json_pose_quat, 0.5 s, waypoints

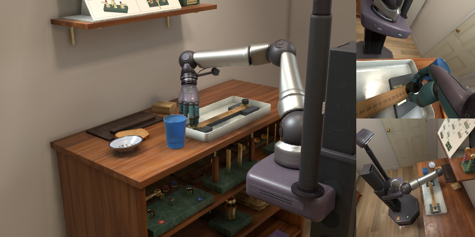R 490 6 50, 1 1 -100, -69 73 0, 25, tips 16 28 124, 24 67 125, 6 67 125, -10 40 66, -21 39 59. Base. Camera -575 1205 642, 65 -68 -34, -73 -68 -3
{"arm": {"position": [0.490, 0.006, 0.050], "rotation": [0.007, -0.369, 0.930, 0.005], "gripper": 0.025, "thumb": [0.016, 0.028, 0.124], "index": [0.024, 0.067, 0.125], "middle": [0.006, 0.067, 0.125], "ring": [-0.010, 0.040, 0.066], "little": [-0.021, 0.039, 0.059]}, "base": [0.000, 0.000, 0.000]}

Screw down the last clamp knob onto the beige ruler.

{"arm": {"position": [0.491, 0.006, 0.050], "rotation": [-0.002, -0.423, 0.906, 0.002], "gripper": 0.009, "thumb": [0.016, 0.036, 0.122], "index": [0.023, 0.064, 0.124], "middle": [0.006, 0.063, 0.123], "ring": [-0.010, 0.040, 0.064], "little": [-0.021, 0.039, 0.057]}}
